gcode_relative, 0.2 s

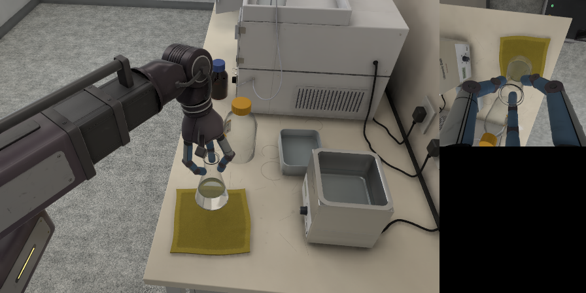R 397 431 220, 17 -7 -98, -91 37 -19, 29, tips 0 -21 146, 21 12 146, -19 11 146. Camera 466 -85 804, -7 70 -71, 100 10 0

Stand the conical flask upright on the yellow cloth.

G91 G1 X-0.6 Y0.0 Z-20.0 A0.0 B0.0 C0.0 S14.1
